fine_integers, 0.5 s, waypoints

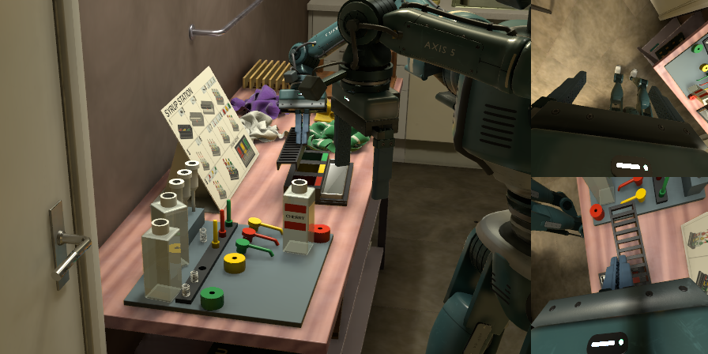R 197 -619 169, 22 52 -83, 87 -48 -8, 3. L 436 202 438, 0 0 -100, 0 -100 0, 110. Base. Camera 909 1178 884, -30 -87 -39, -95 33 0
19660,-61876,16894,-23448,-13425,-6577,270,43628,20188,43832,31406,6,8,11000,0,0,0

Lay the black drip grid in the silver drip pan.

9112,-67725,15143,-23351,-13469,-6271,19,43639,20191,43807,31412,7,2,11000,3,4,2
